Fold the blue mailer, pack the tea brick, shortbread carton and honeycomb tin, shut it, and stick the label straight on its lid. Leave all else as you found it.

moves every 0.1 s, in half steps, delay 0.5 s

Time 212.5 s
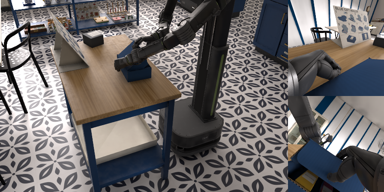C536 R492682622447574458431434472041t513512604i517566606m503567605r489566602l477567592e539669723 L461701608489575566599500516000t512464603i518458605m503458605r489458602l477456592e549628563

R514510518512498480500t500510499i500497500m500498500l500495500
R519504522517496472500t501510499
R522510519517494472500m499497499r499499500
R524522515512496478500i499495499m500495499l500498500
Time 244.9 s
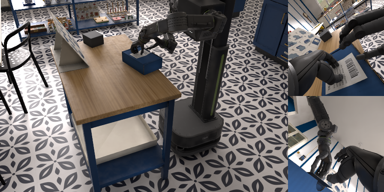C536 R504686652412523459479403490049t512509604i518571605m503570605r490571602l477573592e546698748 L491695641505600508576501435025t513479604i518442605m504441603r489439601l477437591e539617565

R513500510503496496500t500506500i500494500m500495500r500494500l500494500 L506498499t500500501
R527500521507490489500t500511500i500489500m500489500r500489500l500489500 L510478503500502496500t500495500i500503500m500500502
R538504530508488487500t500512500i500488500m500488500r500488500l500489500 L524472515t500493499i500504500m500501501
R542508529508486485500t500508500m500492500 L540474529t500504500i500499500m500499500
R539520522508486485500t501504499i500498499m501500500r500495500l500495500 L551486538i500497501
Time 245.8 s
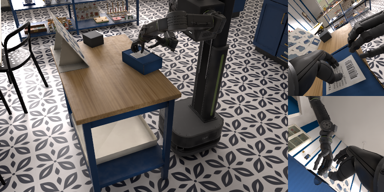C536 R508687655416530456474405485029t512518604i518560605m503560605r490560602l477562592e547695753 L493693642507599507575500434020t513474603i518443605m504441605r489439602l477437591e540615565

R517548490508486485500t500502500i500499500 L504534502e494532497
R517548490508486485500t501507498i500496499m500498499 L502526500e496522498
R515546488508486485500t500501500i500499500m500500501 L504518498500500500500
R509534491507490489500t500506499i500497500m500498500 Lm499499502
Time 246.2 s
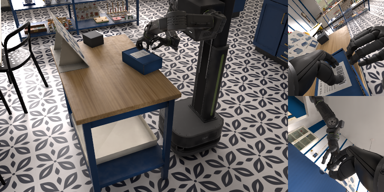C536 R513693656423540451467408477025t513520604i518557605m503558605r490557602l477559592e547691758 L500693648507600507575500434030t513482604i518439606m504439605r489439602l477437591e539616566

Rt499497502i500502501m500499501 Lt500500501
Rt500502500i500499500m500499500 Lm499499503
Rt500496501i500502500 L503512496i500499500r501499501
R500500500i500501500 L503482492m500498503
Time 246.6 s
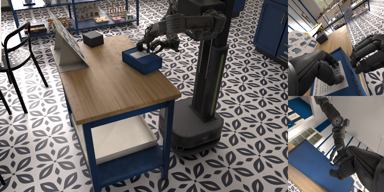C536 R516701654430549447461413470018t513525603i518554605m503557605r490557602l477558592e547690759 L500696649506600508575501434030t513482604i518440606m504440604r489439602l477437591e538620566

L506448481
L511432454r500501500
L522432429i500501500m500501500e565432454
L527446408m500501499e579444440
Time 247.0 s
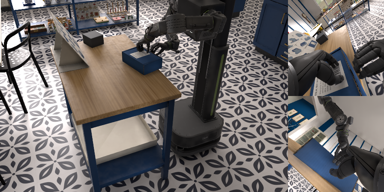C536 R517705654434553446459415467017t513526604i518554605m503556605r490557602l477558592e546690759 L500696649506600508575501434030t512482604i518440606m503440604r489439602l477437591e538619566

L528456398e587458437
L528462396e595474432
L528466400e593488438
L522476429
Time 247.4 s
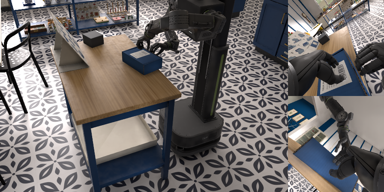C536 R516705654434553446459415467020t513523604i518556605m503556605r490557602l477558592e546690759 L501688644507600507575500434031t513482605i518439606m503438607r490439603l477437591e542614564

hold
L505494487
hold
hold
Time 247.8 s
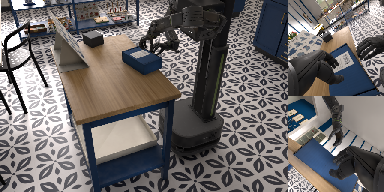C536 R516705653434553446459415467020t513523604i518556605m503556605r490557602l477558592e546689759 L506681627506599508575500434030t513482605i518440606m503439606r490439602l477437591e556606553

hold
hold
hold
R504498502
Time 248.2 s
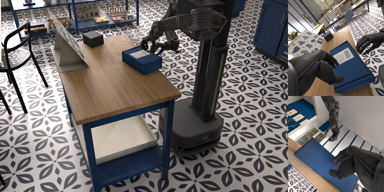C536 R516705653434553446459415467020t513523604i518556605m503556605r490557602l477558592e546689759 L508679620507599508575500434030t513482605i518440606m503439606r490439602l477437591e565606548

hold
hold
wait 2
R497506494
R493512489
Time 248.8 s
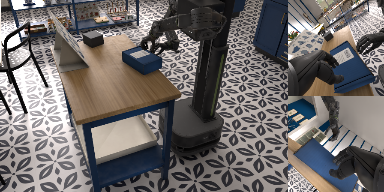C536 R516705653434553446459415467020t513523604i518556605m503556605r490557602l477558592e546689759 L507678620507599508575500434030t513482605i518440606m503439606r490439602l477437591e565606548

R488512485
R484506484
R478502481
R471500475
R464500470
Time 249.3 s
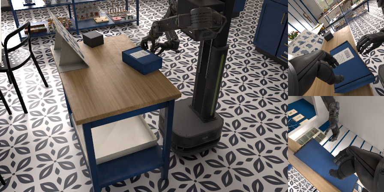C536 R517705653434553446459415467020t513523604i518556605m503556605r490557602l477558592e546689759 L507678620507599508575500434030t513482605i518440606m503439606r490439602l477437591e565606548

R458498467
R458498465
R458498465e474516467
R462498468
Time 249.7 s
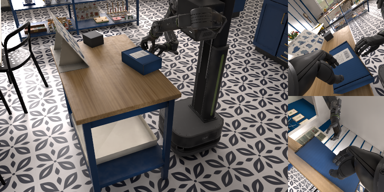C536 R514706651434553446459415467020t513523604i518555605m503556605r490557602l477558592e546692757 L508678620507599508575500434030t513482605i518440606m503439606r490439602l477437591e565606548

R466500472
R475500479
R482498486
R489498493
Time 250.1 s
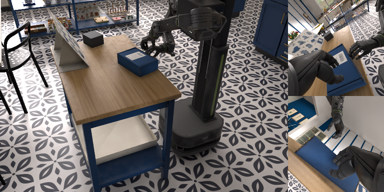C536 R507706645434553446459415467020t513523604i518555605m503555605r490557602l477558592e543695752 L507678620507599508575500434030t513482605i518440606m503439606r490439602l477437591e565606548

R496498497i500501500
hold
Ri500502501
hold
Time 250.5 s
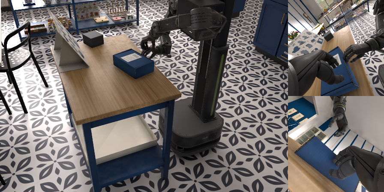C536 R501706640434553446459415467020t513523604i518555605m503556605r490557602l477558592e540697747 L507678620507599508575500434030t513482605i518440606m503439606r490439602l477437591e565606548

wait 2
R502498502 L503500496t500499500m500501500l500501500
R510486513 L511498475500500504500t500505500i500495500m500495500r500495500l500495500
R515470528502500500500t500498500i500505500m500502500r500502500l500503500 L522496451501502506500t500510500i500489500m500490500r500489500l500490500
R504444552503498496500t500492500i500508499m500508500r500508500l500508500 L530492434501502508500t500516500i500484500m500485500r500484500l500488500
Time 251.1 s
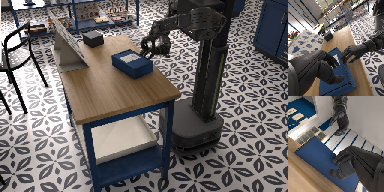C536 R500706639434553446459415467020t513523604i518555606m503556605r490557602l477558592e539697746 L508678620507599508575500434030t513482605i518440606m503439606r490439602l477437591e565606548

R482426571507498493500t500487500i500512499m500513500r500513500l500512500 L534492427501502508500t500518499i500482499m500483499r500484500l500487498e589548451
R458434588509496491500t500483500i500515500m500516500r500515500l500516499 L533494425501502508500t500519499i500482499m500482499r500483499l500488496
R439456598509496489500t500481500i500517500m500518500r500518500l500516497 L531494424501504508500t500514498i500487498m500485499r500486499l499488494
R430474607509496489500t500481500i500518500m500518500r500517500l500515495e447348593 L533494424501504508500m500491500l500493496
R429482613509496489500t500484499m500516500r500514500l500512495 L533494424501504508500l499495497
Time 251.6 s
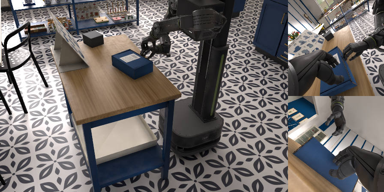C536 R500704641434553446459415467022t513523604i518557606m503556605r490557602l477558592e539696748 L509678617505600508575501434038t513486605i518435606m503435606r490435603l477433592e569607545

R434478619509496491500i500508499 L533494424499502508500
R442472622511496491500i500504499r500506500 L533494424499502506500t500501500
R452458621511496489500l500501499 L533492424499502506500
R461450613511496489500t500499500 L533492424501504508500
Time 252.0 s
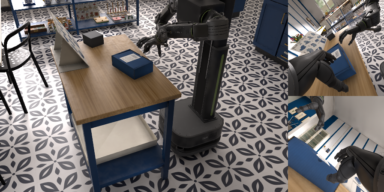C536 R495694654438559448455419462055t513506605i518574606m503573606r490574602l477575591e533682762 L514677604500600509574506433081t513507604i518412605m503414605r490414602l477417588e585615537

R475460580 L533492424501504508500
R489478544l499502499 L532494428501502508500
L522496449
hold
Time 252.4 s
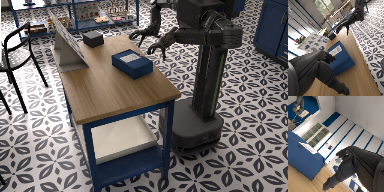C536 R484691674444565449452424456081t513490604i518588605m503589606r490588603l477587586e525649775 L519676591495599509572510432081t512510603i517414605m503410605r490410602l477415587e601623534

hold
hold
L502500500
hold
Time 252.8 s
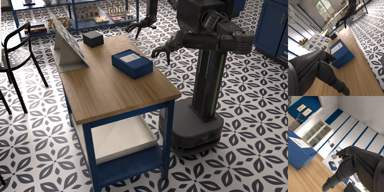C536 R479685689449571451449429451081t512489603i518589604m503589606r490590602l477586587e522618774 L524675578491599510570514430081t512511603i517414605m503410605r490410602l477415587e614629535

hold
hold
hold
hold
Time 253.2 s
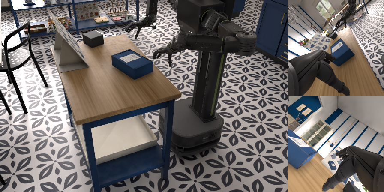C536 R478685689448571451449429452081t513490603i518589604m503589606r490590603l476588586e522617774 L526675575490599510570514430081t512511603i517414605m503410605r490410602l477415587e617631536

hold
hold
hold
hold
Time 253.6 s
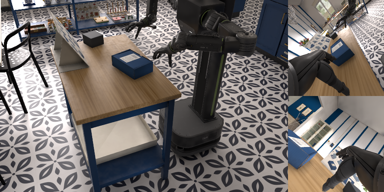C536 R479685689448571451449429452081t513490603i518589604m503589606r490590603l476588586e522617774 L526675575490599510570514430081t512511603i517414605m503410605r490410602l477415587e617631536

hold
hold
hold
hold
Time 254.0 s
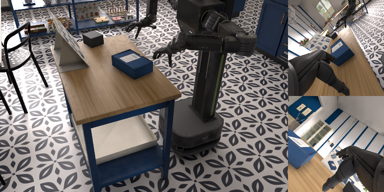C536 R478685689448571451449429452081t513490603i518589604m503589606r490590603l476588586e522617774 L526675575490599510570514430081t512511603i517414605m503410605r490410602l477415587e617631536

done
